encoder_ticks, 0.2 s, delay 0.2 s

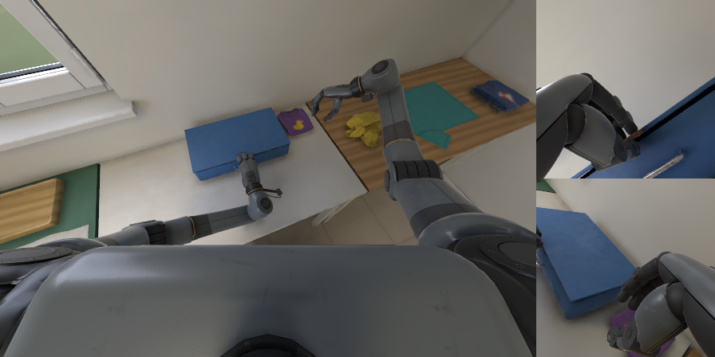R joints 41 26 5 47 -114 85 117, 650 -206 209, -14 25 -96, 55 82 13, 33, tips 17 22 123, 26 71 125, 6 72 125, -15 72 121. L joints 18 22 -75 71 -70 -88 123, 523 86 90, 80 30 -52, -49 -17 -85, 6, tips 17 -32 124, 24 -55 124, 6 -55 124, -13 -57 120. Torso joints 761. Base. Head 0 63. Camera 113 -1 715, 45 0 -89, 0 -100 0
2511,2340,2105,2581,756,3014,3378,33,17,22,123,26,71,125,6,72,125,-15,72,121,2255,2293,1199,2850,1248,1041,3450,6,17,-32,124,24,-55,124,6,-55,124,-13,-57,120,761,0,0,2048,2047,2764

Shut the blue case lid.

2513,2340,2105,2578,755,3014,3377,33,17,21,124,26,72,125,6,72,124,-15,72,121,2254,2287,1199,2835,1252,1049,3460,0,18,-46,120,24,-51,123,6,-53,124,-14,-57,120,761,0,0,2048,2047,2764
